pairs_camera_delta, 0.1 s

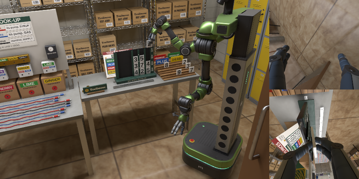R 143 -451 2099, -35 88 31, 31 42 -85, 1, tips 0 -10 145, 12 8 147, -12 9 147. L 311 312 1581, -33 94 2, 55 18 82, 126, tips 0 75 145, 12 -74 147, -12 -74 147. Base. Camera 1760, -6 -87 -49

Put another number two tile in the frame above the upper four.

R: position x=-14 y=-2 z=+10 rotation rx=+0.4 ry=+0.3 rz=+0.3 grip=-1 thumb thumb_x=+0 thumb_y=+9 thumb_z=-4 index index_x=+0 index_y=-8 index_z=-3 middle middle_x=+0 middle_y=-6 middle_z=-2 | L: position x=+0 y=+0 z=+0 | base forward=+0 left=+0 turn_left=+0.0
